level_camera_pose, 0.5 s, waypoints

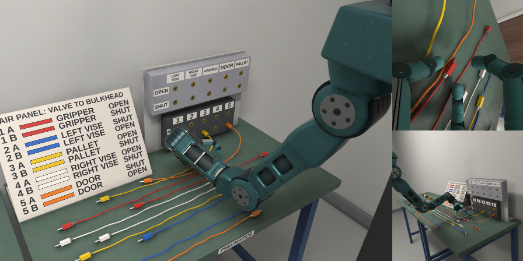R 88 701 1010, 71 56 43, 69 -41 -60, 47, tips 0 -31 152, 27 16 152, -28 16 152. Base. Camera 739, 2 50 86, 100 -5 0
R522675502571556543569459440047t500500500i500500500m500500500 B500500500

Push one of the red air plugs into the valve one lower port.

R525679504571556542568459440032t500508500i492495500m506497501
